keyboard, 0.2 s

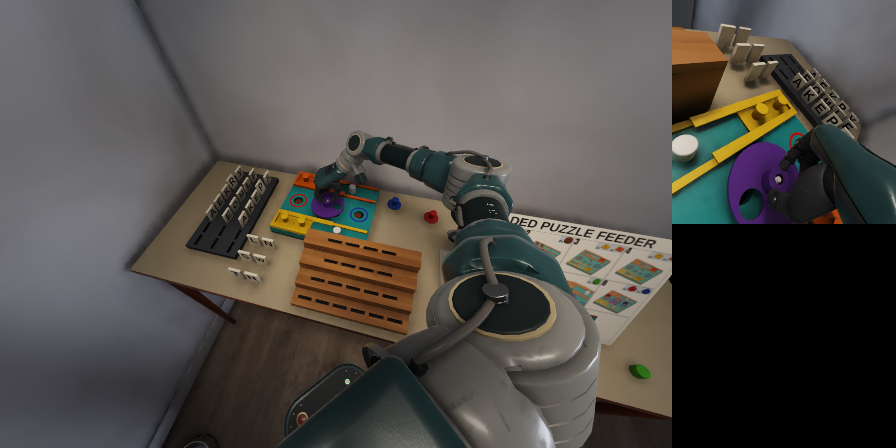R -29 617 540, 0 100 0, -99 0 -10, 13, tips 15 28 124, 15 68 125, 6 45 63, -10 43 56, -22 41 51. Base. Head -34 54. Camera 691, 0 82 58, 100 0 0

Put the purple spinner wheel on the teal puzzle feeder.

> d1 f5 w1 x13
